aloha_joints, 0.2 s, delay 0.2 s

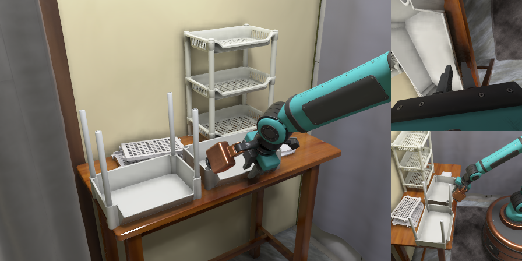R joints -18 -12 137 -18 26 -61, 557 127 41, 51 2 -86, -86 -4 -51, 20. Camera -232 623 598, 84 -35 -42, -40 -92 -3
[-0.309, -0.203, 2.384, -0.306, 0.460, -1.065, 0.18]

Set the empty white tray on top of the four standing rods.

[-0.303, -0.169, 2.389, -0.328, 0.419, -1.045, 0.18]
